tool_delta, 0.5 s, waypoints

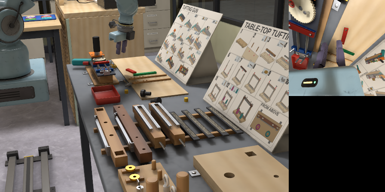R -107 362 1633, -16 98 13, 61 0 79, 24. Base. Camera 1218, -1 33 94, 100 4 0

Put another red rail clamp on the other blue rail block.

R470533539491500541500 B500500500
